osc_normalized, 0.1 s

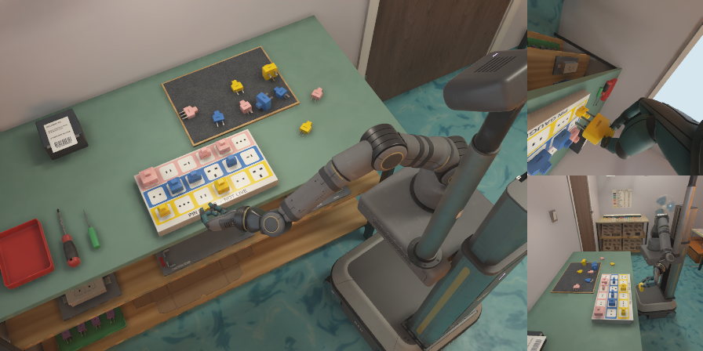R 348 577 142, 94 1 -34, -1 100 0, 3, tips 13 26 104, 13 50 105, 4 34 54. Base. Camera -314 803 1415, 44 -27 -85, -56 -83 -3

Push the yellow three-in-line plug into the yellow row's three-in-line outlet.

[0.000, 0.000, 0.000, 0.000, 0.000, 0.000, 1.00, 0.000, 0.000, 0.000, 0.000, 0.000, 0.000, 0.000, 0.000, 0.000, 0.039, 0.118, -0.054]
